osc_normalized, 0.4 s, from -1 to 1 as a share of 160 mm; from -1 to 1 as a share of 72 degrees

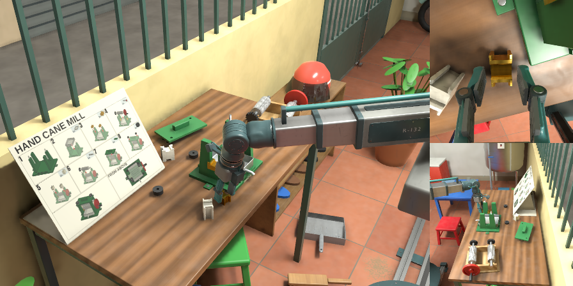R 609 332 33, 17 -5 -98, -29 -96 0, 41. Camera 77 1194 883, 46 -70 -55, -84 -55 0

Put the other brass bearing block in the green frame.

[-0.002, 0.002, -0.006, 0.000, 0.000, 0.000, 0.15]
